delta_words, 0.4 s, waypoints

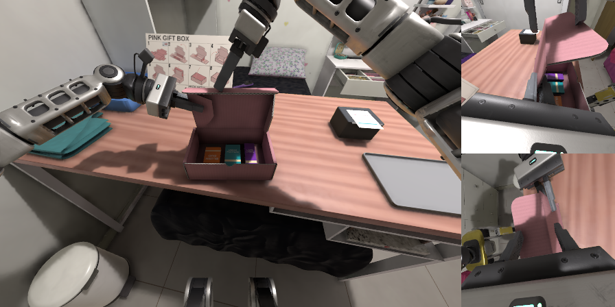R -21 135 366, -51 85 -13, 1 16 99, 63. L -87 215 394, 94 33 6, -3 24 -97, 7. Base. Head 0 46. Camera 384, 0 72 70, 100 0 0

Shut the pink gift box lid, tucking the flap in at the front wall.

R right 2 down 38 away 10 tipnear 3 ccw 1 tipright 3 close 9 L left 2 down 4 away 4 tipnear 1 ccw 1 close 7 B500500500
